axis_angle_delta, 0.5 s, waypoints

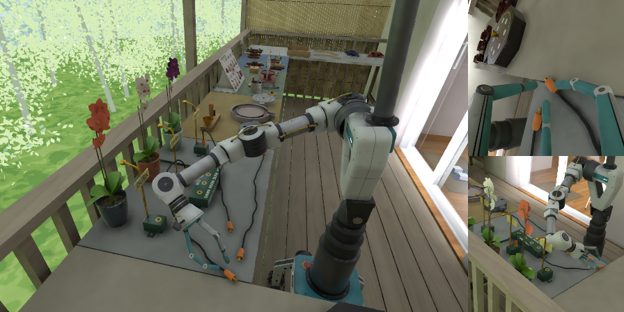R 427 307 47, -73 36 -58, 53 -25 -81, 34, tips 0 -23 199, 20 11 199, -20 12 200. Base. Camera 318 805 757, 15 -83 -54, -98 -20 4

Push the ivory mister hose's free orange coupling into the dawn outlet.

position: -0.2 0.1 -2.9; gripper: 2.1; thumb: 0.0 0.6 0.0; index: -0.7 -0.4 -0.1; middle: 0.7 -0.4 -0.1
base: 0.0 0.0 0.0
